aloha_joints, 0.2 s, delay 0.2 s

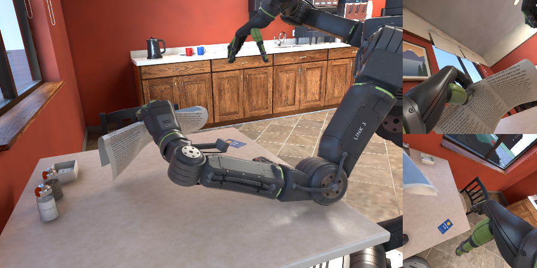R joints 111 9 -79 102 -104 101 -90, 423 56 301, 0 0 -100, 100 0 0, 96, tips 15 -12 123, 21 106 124, 4 106 125, -13 107 122, -28 104 102. L joints 21 28 30 76 118 -66 -79, 553 406 191, 78 -56 -28, -23 17 -96, 0, tips 17 -45 122, 22 -57 126, 5 -54 124, -12 -51 121, -27 -52 109. Torso joints 317. Camera 108 993 393, 45 -83 -33, -89 -45 -6
[0.364, 0.496, 0.519, 1.325, 2.054, -1.155, -1.374, 0.00, 0.017, -0.045, 0.122, 0.022, -0.057, 0.126, 0.005, -0.054, 0.124, -0.012, -0.051, 0.121, -0.027, -0.052, 0.109, 1.942, 0.157, -1.376, 1.777, -1.809, 1.769, -1.572, 1.00, 0.015, -0.012, 0.123, 0.021, 0.106, 0.124, 0.004, 0.106, 0.125, -0.013, 0.107, 0.122, -0.028, 0.104, 0.102, 0.317]

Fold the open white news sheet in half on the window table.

[0.365, 0.496, 0.517, 1.324, 2.054, -1.154, -1.376, 0.00, 0.017, -0.058, 0.116, 0.021, -0.044, 0.121, 0.005, -0.051, 0.123, -0.012, -0.051, 0.121, -0.027, -0.052, 0.109, 1.941, 0.159, -1.380, 1.782, -1.809, 1.766, -1.568, 1.00, 0.015, -0.012, 0.123, 0.021, 0.106, 0.124, 0.004, 0.106, 0.125, -0.013, 0.107, 0.122, -0.028, 0.104, 0.102, 0.360]
